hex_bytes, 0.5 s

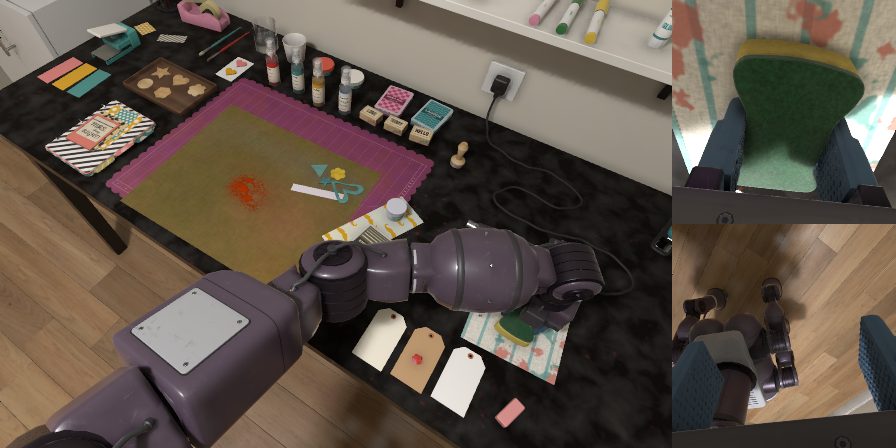R 141 422 -474, 0 100 0, 20 0 -98, 94. L 353 698 268, 1 100 0, 80 0 -60, 46. Camera 726, 1 83 55, 100 -1 0

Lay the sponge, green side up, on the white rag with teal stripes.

8008008008008008000008018018068008008001E1
